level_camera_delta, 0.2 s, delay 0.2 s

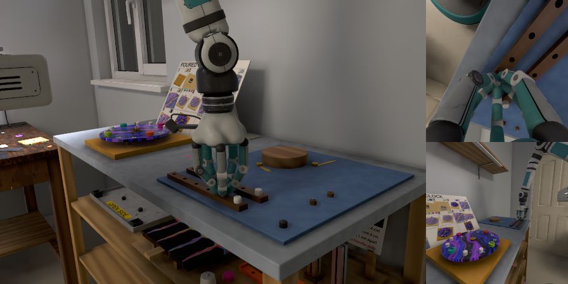R 6 254 661, 0 100 1, 95 0 32, 10, tips 0 -11 147, 12 -4 147, 8 11 147, -8 11 147, -12 -3 147. Base. Camera 295, -1 24 97, 100 4 0

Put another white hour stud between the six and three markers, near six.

R464475549500489500490t500510495i486504492m492489493r508487492l512504493 B500500500
